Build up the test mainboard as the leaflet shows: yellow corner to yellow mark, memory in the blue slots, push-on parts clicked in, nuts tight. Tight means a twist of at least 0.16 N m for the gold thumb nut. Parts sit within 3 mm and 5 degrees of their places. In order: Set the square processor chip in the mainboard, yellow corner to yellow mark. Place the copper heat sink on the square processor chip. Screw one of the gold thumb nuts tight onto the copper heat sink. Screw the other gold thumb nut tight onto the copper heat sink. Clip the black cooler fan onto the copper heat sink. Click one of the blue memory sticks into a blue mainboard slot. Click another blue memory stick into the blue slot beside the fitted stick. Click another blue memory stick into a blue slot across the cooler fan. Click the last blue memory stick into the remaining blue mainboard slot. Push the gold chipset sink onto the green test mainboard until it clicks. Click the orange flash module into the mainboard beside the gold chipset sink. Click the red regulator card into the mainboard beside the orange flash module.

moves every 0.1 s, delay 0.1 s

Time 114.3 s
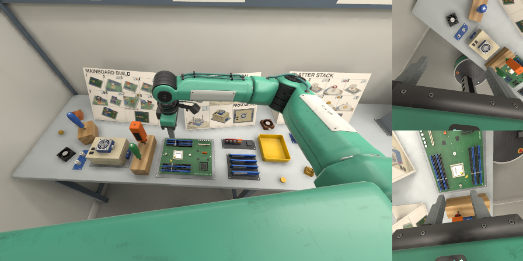C554 R478625339498600500494500400047e570577340 L346565332500600500590500544110e340543244

B506538448
B507545438
B509550431
B509551428
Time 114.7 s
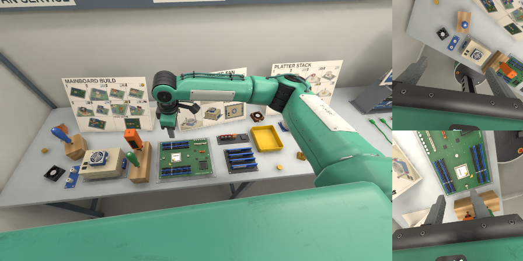C554 R478625339499600500494500400047e571577340 L347566332500600500590500544110e342543244

B509551429
B508548433
B507543440
B506535450
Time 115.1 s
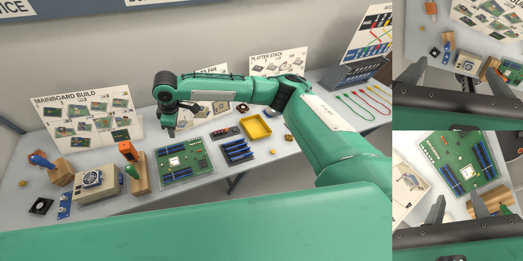C554 R479625339499600500494500400047e572577341 L347566332500600500590500544110e344543241

L503497498 B504526463
B502516478
hold
hold
